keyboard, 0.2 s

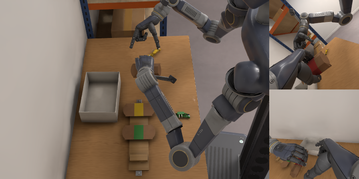R -11 1017 1114, -3 66 -75, -100 -3 1, 72, tips 15 -13 123, 15 105 124, 7 43 74, -10 40 66, -21 39 60. L -3 1087 1029, -10 90 43, -6 42 -91, 47, tips 16 -12 124, 21 -75 125, 4 -73 124, -13 -77 121, -28 -77 109. Base. Camera 1993, -4 76 65, 100 5 0

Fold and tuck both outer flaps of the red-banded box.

R> d18 f23 w19 i13 L> d21 f44 w9 k15 x15
